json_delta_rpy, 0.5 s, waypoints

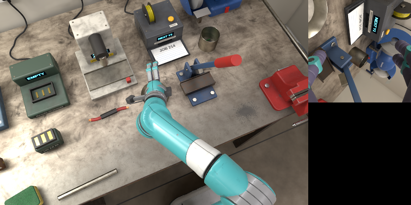R 599 91 147, 73 -36 -58, 64 5 77, 84, tips 0 -49 122, 10 49 123, -10 49 123. Camera 260 242 880, 34 -14 -93, -38 -92 0

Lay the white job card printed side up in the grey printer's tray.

{"done": true}
